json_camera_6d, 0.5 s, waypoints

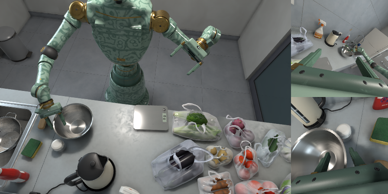R -493 159 1031, 28 90 34, -94 32 -8, 60. L 171 -161 880, -73 68 -9, -68 -73 -2, 110. Camera 1872, 5 -51 -86
{"right": {"position": [-0.493, 0.159, 1.031], "rotation": [0.179, 0.303, -0.936, -0.944, 0.320, -0.078], "gripper": 0.060}, "left": {"position": [0.171, -0.161, 0.880], "rotation": [0.078, -0.048, -0.996, -0.681, -0.732, -0.019], "gripper": 0.110}}

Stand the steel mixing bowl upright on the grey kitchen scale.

{"right": {"position": [-0.508, 0.167, 1.027], "rotation": [0.047, 0.305, -0.951, -0.984, 0.176, 0.007], "gripper": 0.060}, "left": {"position": [0.171, -0.161, 0.880], "rotation": [0.079, -0.048, -0.996, -0.681, -0.732, -0.018], "gripper": 0.110}}
